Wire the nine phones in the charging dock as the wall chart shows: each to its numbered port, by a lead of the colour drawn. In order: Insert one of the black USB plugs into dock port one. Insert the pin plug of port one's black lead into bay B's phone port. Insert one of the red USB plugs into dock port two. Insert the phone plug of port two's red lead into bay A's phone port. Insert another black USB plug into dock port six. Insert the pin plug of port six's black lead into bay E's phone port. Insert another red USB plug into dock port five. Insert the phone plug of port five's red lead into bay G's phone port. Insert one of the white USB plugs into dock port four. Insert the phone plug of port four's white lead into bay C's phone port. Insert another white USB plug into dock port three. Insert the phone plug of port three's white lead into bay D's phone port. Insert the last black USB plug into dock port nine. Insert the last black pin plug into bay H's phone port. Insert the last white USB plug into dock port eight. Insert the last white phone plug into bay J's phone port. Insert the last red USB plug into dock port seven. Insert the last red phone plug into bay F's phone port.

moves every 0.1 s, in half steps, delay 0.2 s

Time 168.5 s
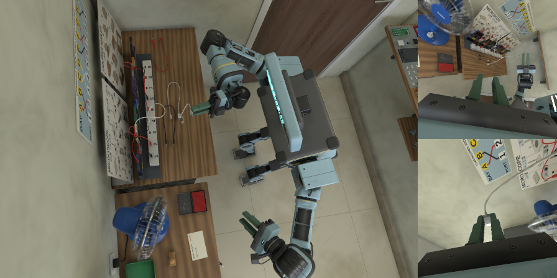C573 R513749347410481460491596472015e537775440 L560755253445554564519433572022e624794213

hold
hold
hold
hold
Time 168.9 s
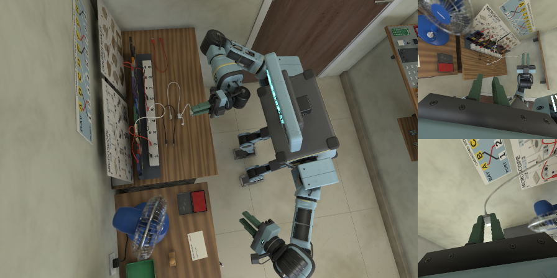C573 R513749347410481460491596472015e537775440 L560755253445554564519433572022e624794213

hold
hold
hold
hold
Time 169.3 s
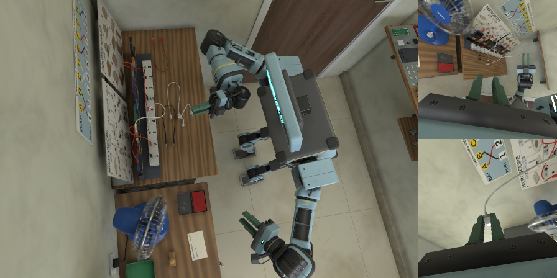C573 R513749347410481460491596472015e537775440 L560755253445554564519433572022e624794213

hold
R493526501512504502500
R487554502525508504500
R482574504534510504500
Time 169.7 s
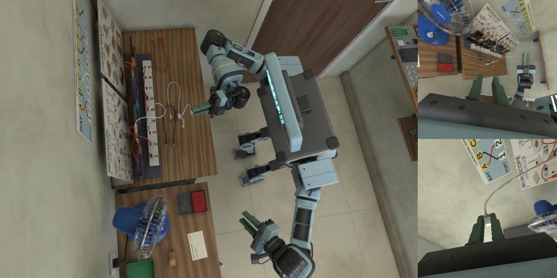C573 R512751347410482461491597476015e537776440 L560755253445554564519433572022e624794213

R479586505542512502500e500508509
R476594508548512503500e502504510
R470598509553512503500e501506507
R465594511559512504500e500504504
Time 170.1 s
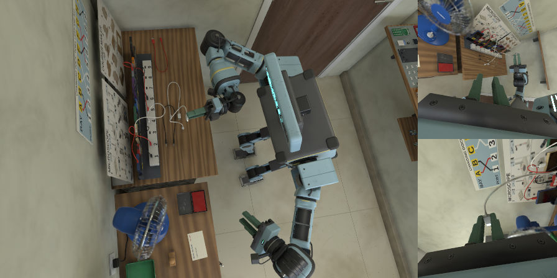C573 R508769348407491464488599507015e537778442 L560755253445554564519433572022e623794213

R460596513564510502500e502500501
R457592514568508504500e502494501
R454588515569506502500e501494498
R453588516571504503500e500492491
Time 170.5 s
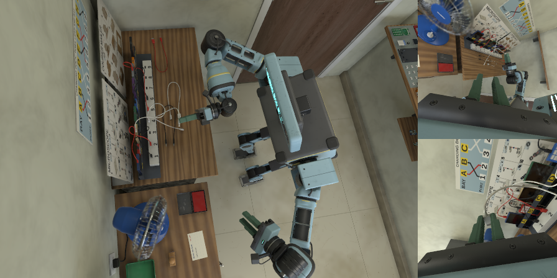C573 R500789351405504470488585551015e537778443 L560755253445554564519433572022e624794213

R453588516570502500500e499488488
R454586515570500500500
R456588515571498498500
R453586516569496497500
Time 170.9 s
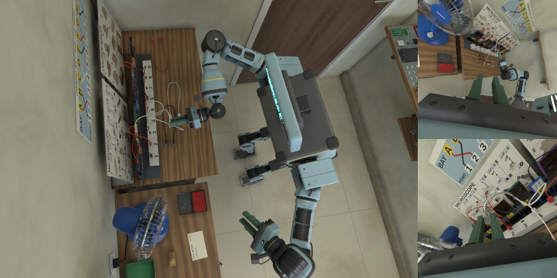C573 R489808355404518479489547587015e537777440 L560755253445554564519433572022e624794213

R448584514564496497500
R438578506547498497500e491508466
R431566498525498499500e490516463
R436558494e490528472
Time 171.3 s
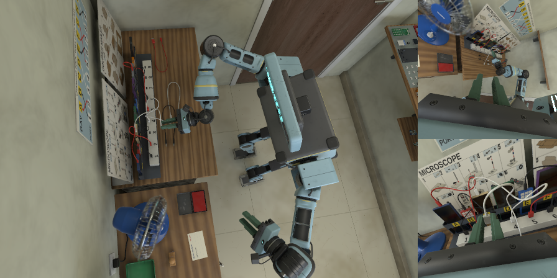C573 R478826357405528487488505599015e535777434 L560755253445554564519433572022e624794213

R447550493503500499500
R466546496
R484536496
R496524498
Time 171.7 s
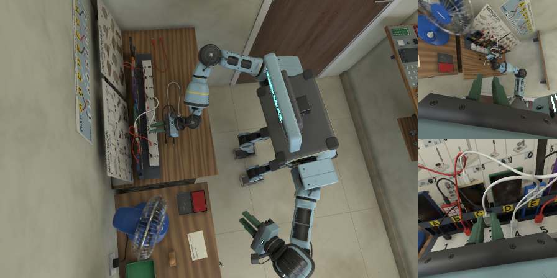C573 R466837357405529488488499599015e533783429 L560755253445554564519433572022e623794213

hold
hold
R500500500
hold
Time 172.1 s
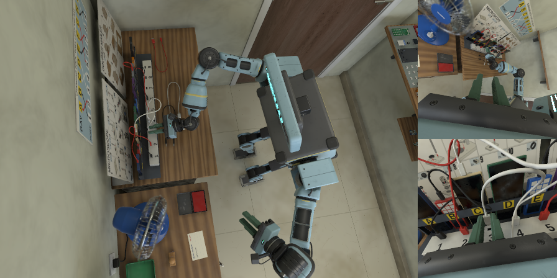C573 R466840356405529488487500599015e533786428 L560755253445554564519433572022e623794213

hold
hold
hold
hold
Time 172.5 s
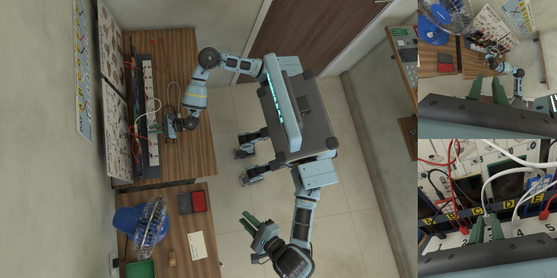C573 R465840356405529488488500599015e533786428 L560755253445554564519433572022e623794213

hold
hold
hold
R502504501
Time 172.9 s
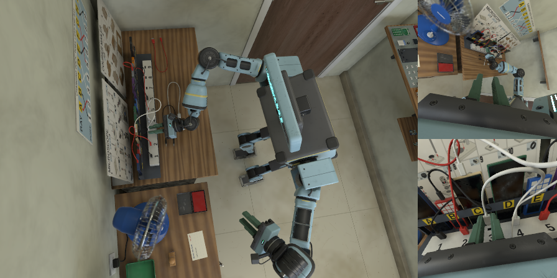C573 R465840356405529488488500599015e533786428 L560755253445554564519433572022e623794213

R503510499
R503512499
R500510500
R500508500
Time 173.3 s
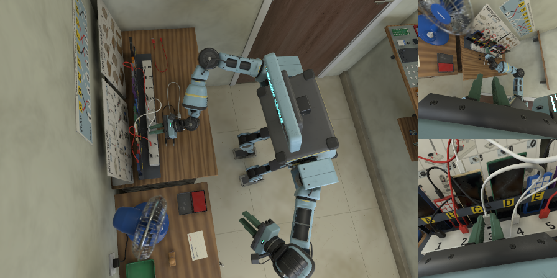C573 R466842356405529488488500599015e533787428 L560755253445554564519433572022e623794213

R500508500
R500510500
R500512500
R500512500
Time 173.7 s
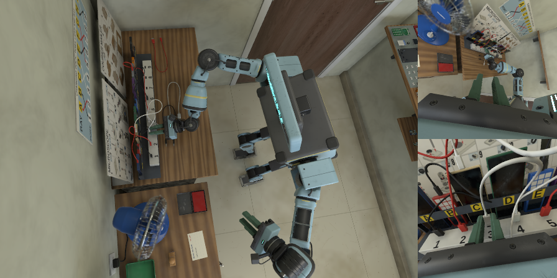C573 R466844356405529488488500599015e533788427 L560755253445554564519433572022e623794213

R500514500
hold
hold
hold
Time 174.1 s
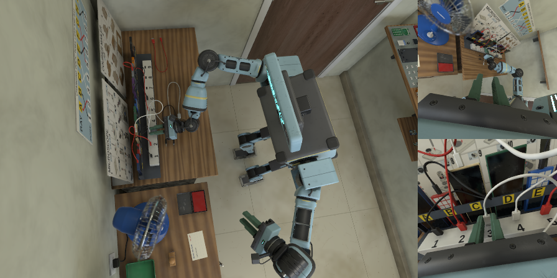C573 R466844356405528488488500599015e533789427 L560754253445554564519433572022e623794213

hold
hold
hold
R500516500
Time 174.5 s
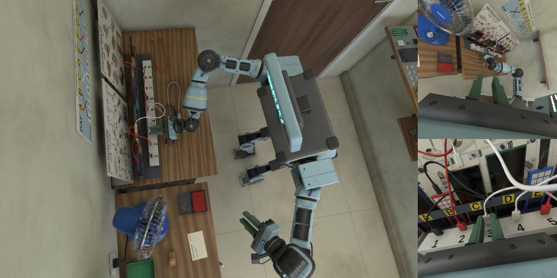C573 R466844356405528488488500599015e532789427 L560754253445554564519433572022e623794213

R500520500
R500522500500498496500
R500524500
hold
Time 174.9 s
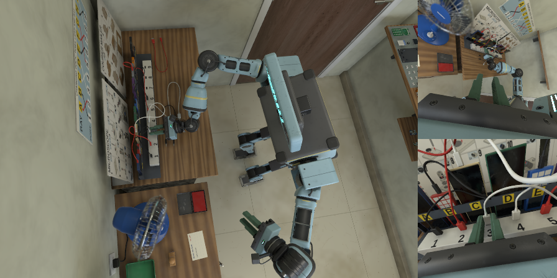C573 R466845356404527488488500599015e532790427 L561754253445554564519433572022e624794213

hold
R500520500
R500518500
R500506500
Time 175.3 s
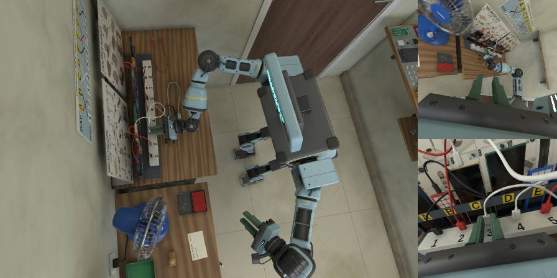C573 R466846356405527488487500599015e532790427 L560755253445554564519433572022e624794213

R500504500
R500502500
hold
hold
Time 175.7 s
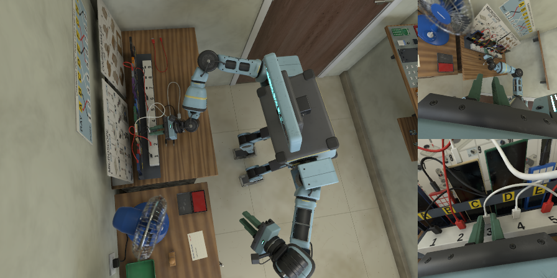C573 R466846356405529488487500599015e532790427 L560755253445554564519433572022e623794213

R500502500500500500512
hold
hold
hold
